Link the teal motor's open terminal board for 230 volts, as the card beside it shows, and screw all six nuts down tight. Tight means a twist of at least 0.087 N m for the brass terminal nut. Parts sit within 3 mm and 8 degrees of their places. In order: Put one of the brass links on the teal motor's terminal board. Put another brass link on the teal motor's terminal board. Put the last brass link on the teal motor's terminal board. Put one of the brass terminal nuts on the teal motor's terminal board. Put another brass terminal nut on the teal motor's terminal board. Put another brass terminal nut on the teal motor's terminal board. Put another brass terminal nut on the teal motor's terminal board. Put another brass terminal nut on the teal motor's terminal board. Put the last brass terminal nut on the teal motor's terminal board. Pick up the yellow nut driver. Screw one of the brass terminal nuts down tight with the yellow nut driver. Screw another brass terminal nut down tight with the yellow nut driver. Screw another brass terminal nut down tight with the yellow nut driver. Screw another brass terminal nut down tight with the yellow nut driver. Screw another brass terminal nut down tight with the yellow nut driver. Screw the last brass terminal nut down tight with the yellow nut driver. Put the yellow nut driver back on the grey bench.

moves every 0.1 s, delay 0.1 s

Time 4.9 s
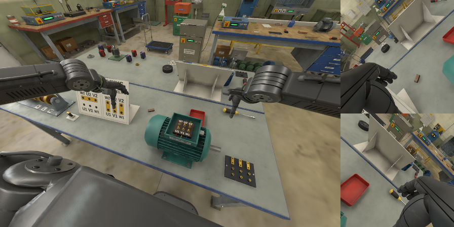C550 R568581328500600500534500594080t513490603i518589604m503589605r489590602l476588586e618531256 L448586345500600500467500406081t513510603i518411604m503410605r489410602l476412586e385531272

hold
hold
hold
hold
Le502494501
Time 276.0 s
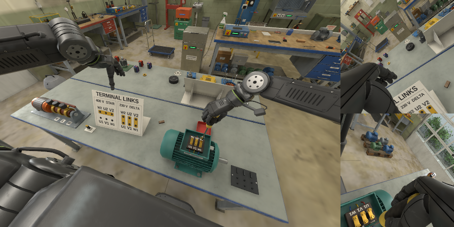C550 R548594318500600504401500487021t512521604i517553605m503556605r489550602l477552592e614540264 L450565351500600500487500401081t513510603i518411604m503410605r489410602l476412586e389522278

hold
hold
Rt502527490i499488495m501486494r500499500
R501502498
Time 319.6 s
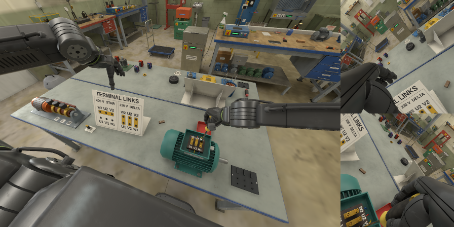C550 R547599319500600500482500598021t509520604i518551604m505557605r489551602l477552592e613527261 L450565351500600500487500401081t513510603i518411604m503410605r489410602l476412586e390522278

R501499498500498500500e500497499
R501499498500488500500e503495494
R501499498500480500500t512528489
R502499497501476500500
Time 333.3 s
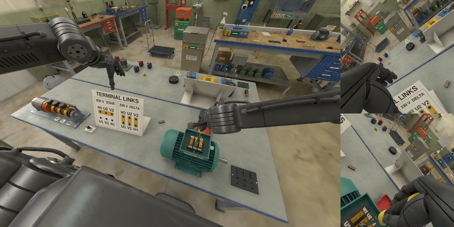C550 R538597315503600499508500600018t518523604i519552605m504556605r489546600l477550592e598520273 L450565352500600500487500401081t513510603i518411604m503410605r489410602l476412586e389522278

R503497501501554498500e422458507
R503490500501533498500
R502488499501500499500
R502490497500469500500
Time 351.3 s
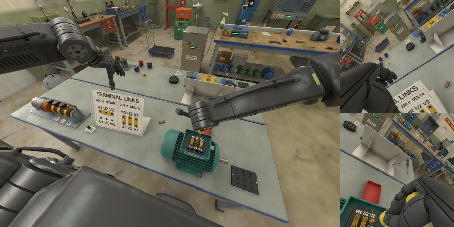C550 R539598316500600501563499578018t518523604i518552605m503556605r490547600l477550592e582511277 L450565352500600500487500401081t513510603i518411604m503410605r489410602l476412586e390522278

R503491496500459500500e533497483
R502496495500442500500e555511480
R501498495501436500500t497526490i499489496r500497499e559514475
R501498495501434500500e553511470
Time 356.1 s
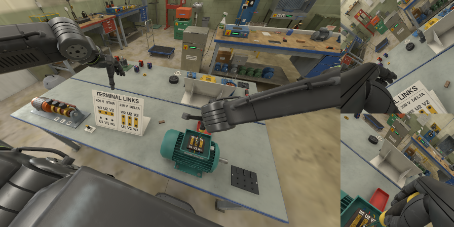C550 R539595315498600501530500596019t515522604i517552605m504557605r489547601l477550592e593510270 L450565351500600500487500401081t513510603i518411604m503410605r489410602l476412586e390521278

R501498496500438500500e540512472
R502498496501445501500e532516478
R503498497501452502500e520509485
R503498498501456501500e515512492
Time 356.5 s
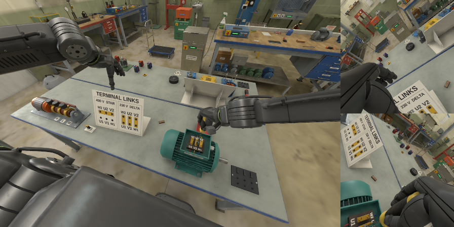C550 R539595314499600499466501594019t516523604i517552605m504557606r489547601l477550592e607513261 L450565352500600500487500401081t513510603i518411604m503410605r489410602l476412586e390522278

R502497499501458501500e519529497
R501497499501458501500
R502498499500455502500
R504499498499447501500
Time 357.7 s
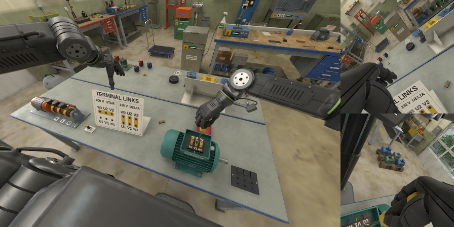C550 R541593314499600497406498465019t516523604i517552605m504557606r489547601l477550592e610541269 L450565351500600500487500401081t513510603i518411604m503410605r489410602l476412586e390522277

hold
R500507500
R500513500e498506503
R500515499e498506503
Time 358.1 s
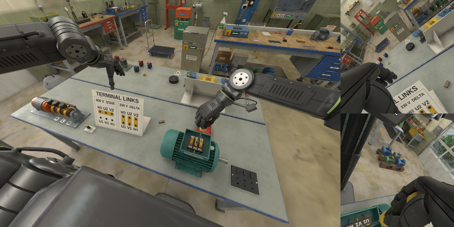C550 R541594314499600497406499465019t516523604i517552605m504557606r489547601l477550592e609541270 L450565351500600500487500401081t513510603i518411604m503410605r489410602l476412586e390522278

R500511498500504500500e500501500
R500506498500522500500
R500502498501542500500
R500502498501558500500e521475472
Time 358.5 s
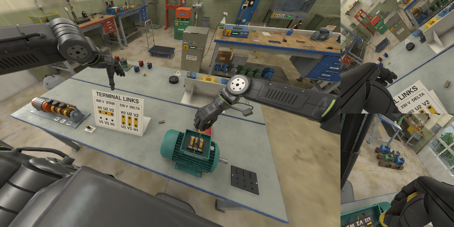C550 R540598314500600497404499472019t516523604i517552605m504557605r489547600l477550592e610542269 L450565351500600500487500401081t513510603i518411604m503410605r489410602l476412586e390522278

R499502498501563500500
R499502498500558501500
R498501499500550502500
R498502498500543502500e486459497
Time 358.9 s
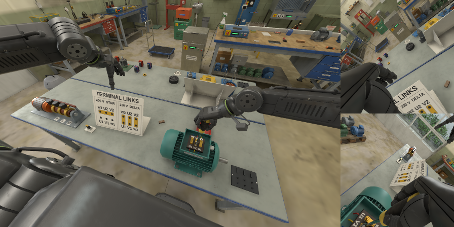C550 R540598315500600499408500539019t517523604i517552605m504556605r489547600l477550592e614530262 L450565352500600500487500401081t513510603i518411604m503410605r489410602l476412586e389522279

R498502497500545501500e496489500
R498502498500550500500
R500501501501557500500
R501501503502562501500
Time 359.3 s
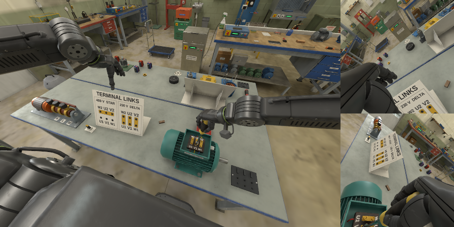C550 R540598314499600498435501576019t517523604i517552605m504556605r489546600l477550592e613523261 L450565352500600500487500401081t513510603i518411604m503410605r489410602l476412586e390522278

R500501503502565501500e470505533
R499501503502566500500e449481538
R498501502501566499500e429459537
R499501501501566498500e416450530
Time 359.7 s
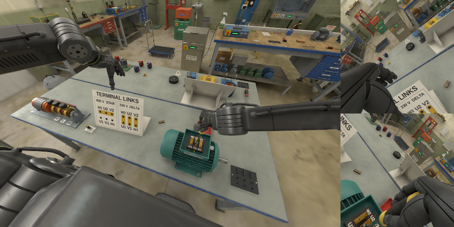C550 R539598315497600500501500600019t517523604i517552605m504556605r489546600l477550592e604525270 L450565352500600500487500401081t513510603i518411604m503410605r489410602l476412586e389522278

R501497500501554498500e423452516
R502490500501534498500e448463503
R503487499501504499500e484476492
R503489497500473500500e519491485
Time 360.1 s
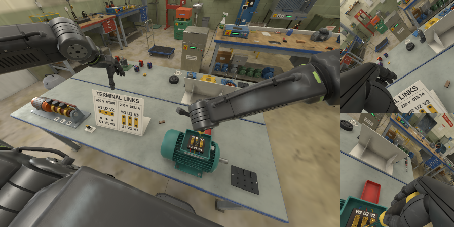C550 R539598316499600502566499576019t517523604i517552605m504556605r489546600l477550592e582509276 L450565351500600500487500401081t513510603i518411604m503410605r489410602l476412586e391521278

R503494496500450500500e541499479
R502497495500438500500e549503474
R501498495501435500500e549505471
R500498495500434500500e554517470
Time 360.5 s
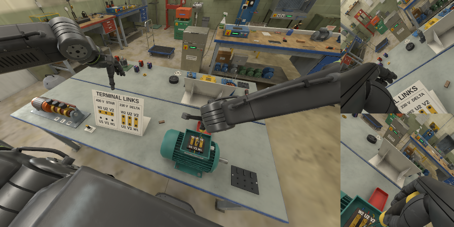C550 R539595315499600501531499595019t517523604i517552605m504557605r489546600l477550592e590507270 L450565351500600500487500401081t513510603i518411604m503410605r489410602l476412586e390521278

R500498496500438500500e551526473
R501498497500446501500e537521479
R502498497500453502500
R503498498501458502500e502493493
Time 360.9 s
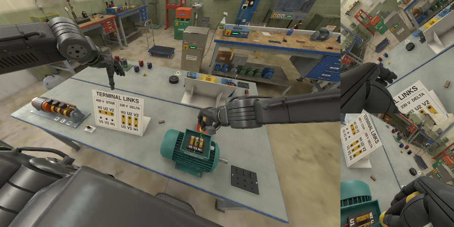C550 R539595314499600499466500594019t517523604i517552605m504557605r489546600l477550592e606513261 L450565351500600500487500401081t513510603i518411604m503410605r489410602l476412586e390522278

R501497500502462501500e512513497
R501497501502464501500e526544499
R501498499500464501500
R504499498499458501500
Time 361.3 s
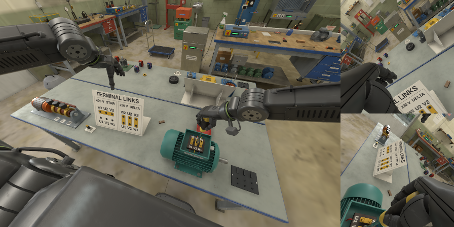C550 R539594314499600499422500563019t517523604i517552605m504557605r489546600l477550592e611517259 L450565351500600500487500401081t513510603i518411604m503410605r489410602l476412586e390522278

R505498498500448501500
R503498498500440501500
R502498499500435501500e480532531
R500498499500447502500
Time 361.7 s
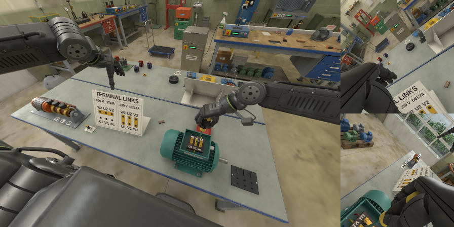C550 R540594314500600498401500512019t517523604i517552605m504557605r489546600l477550592e614535263 L450565351500600500487500401081t513510603i518411604m503410605r489410602l476412586e389522278

R499498499500468501500
hold
hold
hold
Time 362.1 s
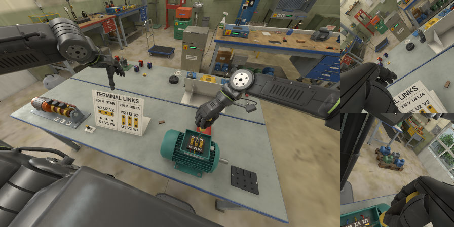C550 R541594314499600497406498465019t517523604i517552605m504557605r489546600l477550592e610541269 L450565351500600500487500401081t513510603i518411604m503410605r489410602l476412586e390522277

hold
hold
R500508499499500499500e497502503
R499514499e496503504
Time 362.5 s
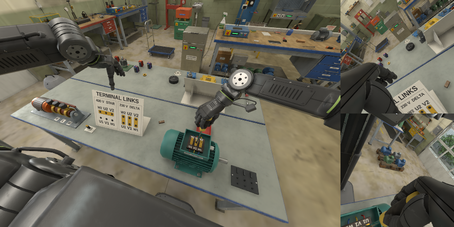C550 R540594314499600498406499465019t517523604i517552605m504557605r489546600l477550592e609541270 L450565351500600500487500401081t513510603i518411604m503410605r489410602l476412586e389522278

R500515499499500499500
R500510499500504500500
R500505498500525500500
R500502498500548499500e521485476
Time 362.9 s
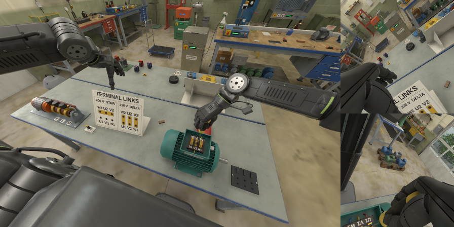C550 R540598314500600496406499465019t517523604i517552605m504557605r489546600l477550592e608541271 L450565351500600500487500401081t513510603i518411604m503410605r489410602l476412586e390522278

R500502497500562500500
R500502498501566500500e510453475
R498502498501558501500t499527489i500491497m500486495r500498499
R498501499501548502500e477434494
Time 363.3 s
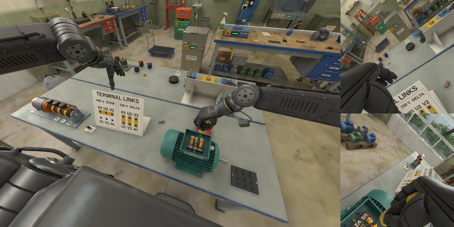C550 R540598315500600497404501527019t517523604i517552605m504556605r489546600l477550592e614533263 L450565351500600500487500401081t513510603i518411604m503410605r489410602l476412586e390522278

R499502498500539502500e473445499
R499502497499534501500e487475500
R499502496499538500500e508516501
R500502499500551500500e514539508
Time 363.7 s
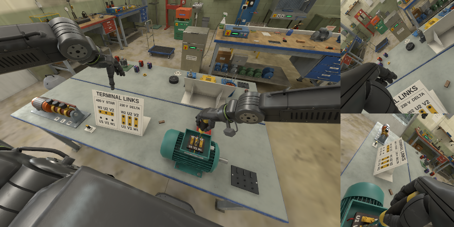C550 R540598315498600497430500571018t517523604i519552605m504557605r489546600l477550592e608515261 L450565352500600500487500401081t513510603i518411604m503410605r489410602l476412586e390522278

R502501502502565500500
R502501504502573500500e476517533
R499501503502575500500e449488541
R497501502502574500500e424461539
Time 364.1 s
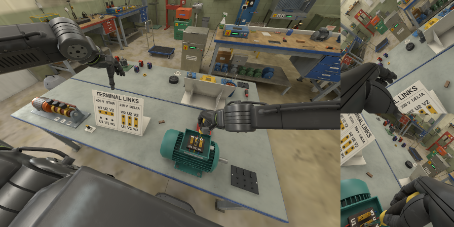C550 R539598315497600499489501599018t517523604i519552605m504556605r489546600l477550592e608525266 L450565352500600500487500401081t513510603i518411604m503410605r489410602l476412586e389522279

R498498501502565499500e417449527
R500492500502543498500e437456511
R502486499501512498500e473471496
R503486497500476499500e516489484
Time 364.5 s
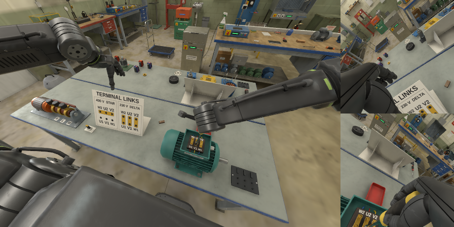C550 R539598315497600502561500580019t517523604i519552605m504557605r489547600l477550592e586511275 L450565351500600500487500401081t513510603i518411604m503410605r489410602l476412586e390522278

R503492495500448500500e543500475
R503497495500432501500e553505469
R502498496500427501500e554510466
R501498496500427500500e545511469
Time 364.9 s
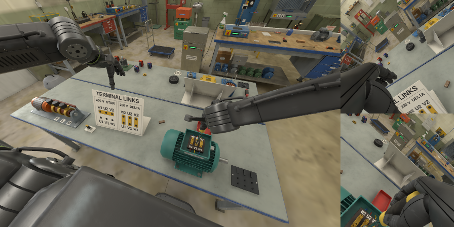C550 R539595315497600501521500598018t517523604i519552605m504557606r489547600l477550592e594509269 L450565351500600500487500401081t513510603i518411604m503410605r489410602l476412586e390521278

R500498496500431501500e521496477
R500497497501444501500e500484486
R500495500502458502500e501494494
R500495501503468502500t498526490r501498499e520525498
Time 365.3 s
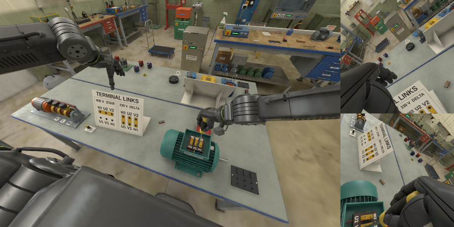C550 R539595314498600496444502583018t517523604i519552605m504557606r489547600l477550592e603508260 L450565351500600500487500401081t513510603i518411604m503410605r489410602l476412586e389522278

R501497500502470502500e535552499
R504499498500466501500
R505500498500455500500
R504499498500443500500
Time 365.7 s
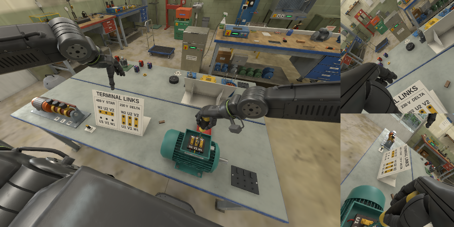C550 R540594314498600498417500556018t517523604i519552605m504557606r489547600l477550592e612520259 L450565351500600500487500401081t513510603i518411604m503410605r489410602l476412586e390522278

R502498498500433501500e490548528
R500497499499432502500
R499497499499450502500
R499498499500473501500
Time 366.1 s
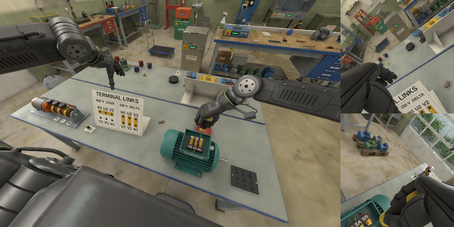C550 R540594314500600497401500488018t517523604i519552605m504557606r489547600l477550592e611538267 L450565351500600500487500401081t513510603i518411604m503410605r489410602l476412586e389522278

hold
hold
hold
R501500498
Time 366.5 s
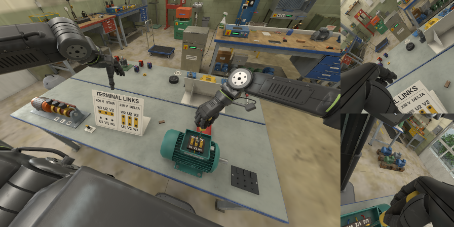C550 R540593314500600496406499465018t517523604i519552605m504557606r489547600l477550592e609540270 L450565351500600500487500401081t513510603i518411604m503410605r489410602l476412586e390522277

hold
R499500499
hold
R500500498
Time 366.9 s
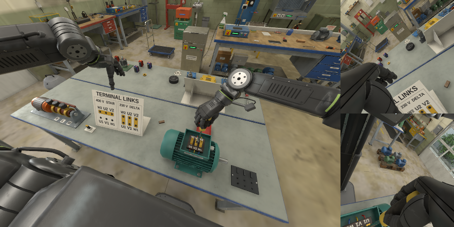C550 R540594314500600496406499465018t517523604i519552605m504557606r489547600l477550592e608540270 L450565351500600500487500401081t513510603i518411604m503410605r489410602l476412586e390522278

hold
hold
hold
hold
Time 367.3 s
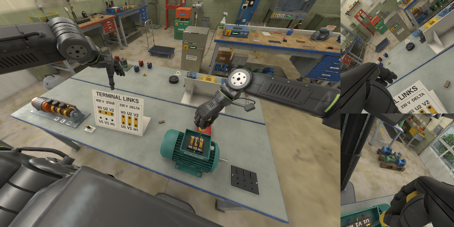C550 R540594314500600496406499465018t517523604i519552605m504557606r489547600l477550592e608540271 L450565351500600500487500401081t513510603i518411604m503410605r489410602l476412586e390522278

R509504497500500506500
R517509496501500511500
R520512495501500512500
R517511495501500509500m500485493e512514488
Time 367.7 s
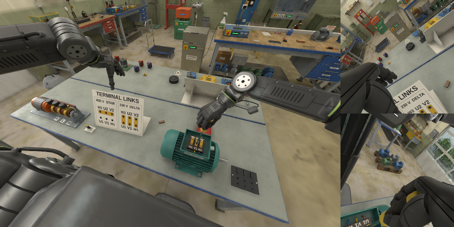C550 R543596314493600497407492465018t517523604i519552605m504557606r489547600l477550592e611543268 L450565351500600500487500401081t513510603i518411604m503410605r489410602l476412586e390522278

R510509496501500505500e505507495
R503506498500503502500
R497503499498519501500
R495502499496535500500
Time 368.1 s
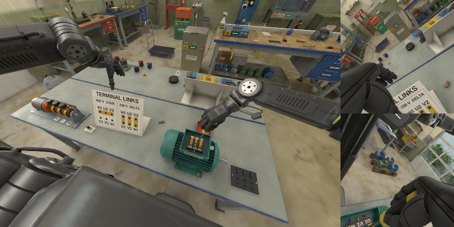C550 R546599313487599498407487466018t517524604i518552605m502556605r489547600l477550592e614547265 L450565351500600500487500401081t513510603i518411604m503410605r489410602l476412586e389522278

R496501498496533501500
hold
hold
hold
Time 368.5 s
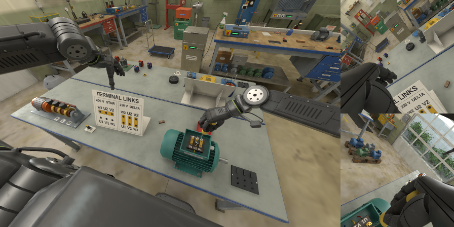C550 R544599313486599498401486499018t518524604i518552605m502556605r489547600l477550592e618546260 L450565351500600500487500401081t513510603i518411604m503410605r489410602l476412586e389522278

Rt496525490m502485494
hold
hold
hold
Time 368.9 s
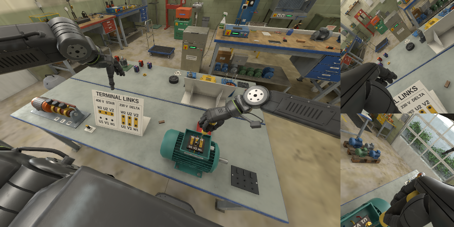C550 R544599313485599498401485499018t517524604i519552605m503557605r489547600l477550592e619546259 L450565351500600500487500401081t513510603i518411604m503410605r489410602l476412586e390522278

R501498498
Re499496501
hold
hold
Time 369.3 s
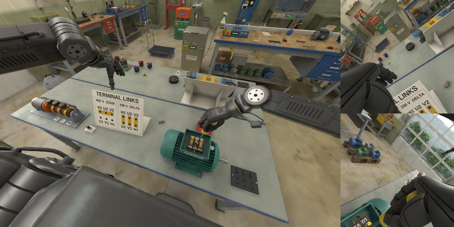C550 R544599313485599498401485499018t517524604i519552605m503557605r489547600l477550592e618545259 L450565351500600500487500401081t513510603i518411604m503410605r489410602l476412586e389522278

R500499498
hold
R500499498499511500500
R500499498497529500500
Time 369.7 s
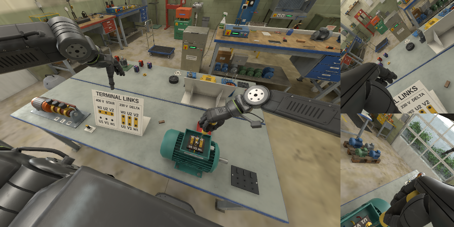C550 R544599313485599498401485499018t517524604i519552605m503557605r489547600l477550592e618544259 L450565351500600500487500401081t513510603i518411604m503410605r489410602l476412586e390522278

R500499498496535501500
R500499497498526501500
R500499498499512501500
Re500494499
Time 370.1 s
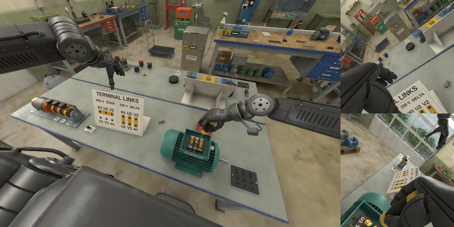C550 R544599313485599499406486531019t516523604i519552605m503557605r489548600l477550592e621541255 L450565351500600500487500401081t513510603i518411604m503410605r489410602l476412586e389522278

hold
R500499499
hold
hold
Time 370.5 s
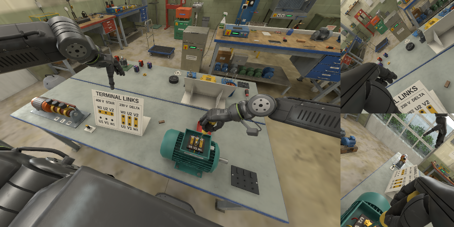C550 R544598313484599499407486533019t515523604i519552605m503557605r489548601l477550592e621539254 L450565351500600500487500401081t513510603i518411604m503410605r489410602l476412586e390521278

R500500498498517500500
R499500499496534500500
R499499498496534501500t500526490e488450499
R499498497498521502500
